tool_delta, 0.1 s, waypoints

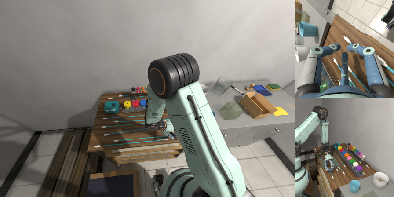R 200 685 280, 72 69 7, -69 72 -6, 17, tips 0 -21 145, 13 7 144, -13 7 144. Base. Head -6 50. Camera 1552, 0 77 64, 100 0 0

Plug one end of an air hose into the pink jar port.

R500500499499500500483t500508497i493497495m507497495 B500500500 E497500
